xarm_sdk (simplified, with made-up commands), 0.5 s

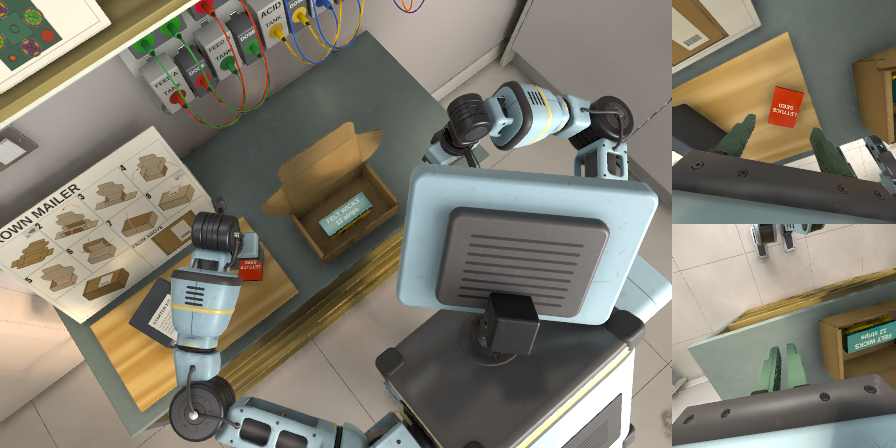R 454 -214 116, 0 18 -98, 4 98 18, 10. L 576 252 101, 0 0 -100, -59 -80 0, 76. Base. Camera 219 204 1165, 26 -15 -95, -61 -79 -4
right.set_servo_cartesian([454.3, -214.4, 116.0, 169.6, -0.4, 177.8])
right.set_gripper_position(78)
left.set_servo_cartesian([575.8, 252.1, 100.6, 179.9, -0.2, -36.5])
left.set_gripper_position(586)
base.move(0.0, 0.0, 0.0)

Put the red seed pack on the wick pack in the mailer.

right.set_servo_cartesian([454.7, -214.1, 115.7, 169.6, -0.4, 177.8])
left.set_servo_cartesian([574.0, 251.0, 30.9, 179.8, -0.1, -36.5])
base.move(-0.1, 0.1, 0.0)
